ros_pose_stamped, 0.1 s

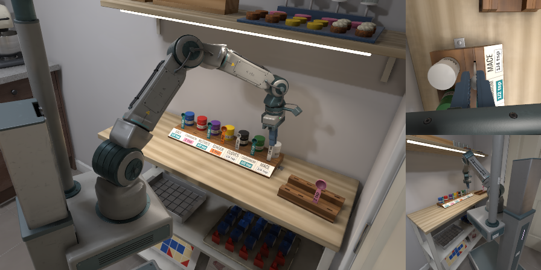R 650 -43 964, 5 -13 -99, -92 -39 1, 8. Base. Camera -134 -684 1544, 50 71 -50, 84 -55 6
pose: {position: {x: 0.6501, y: -0.0428, z: 0.9638}, orientation: {x: 0.831, y: -0.552, z: 0.057, w: 0.042}}
gripper: {position: 0.0083}
base: {forward: 0.0000, left: 0.0000, turn_left: 0.000}

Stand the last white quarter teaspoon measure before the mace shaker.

pose: {position: {x: 0.6505, y: -0.0437, z: 0.9577}, orientation: {x: 0.831, y: -0.552, z: 0.056, w: 0.044}}
gripper: {position: 0.0001}
base: {forward: 0.0001, left: 0.0000, turn_left: 0.000}
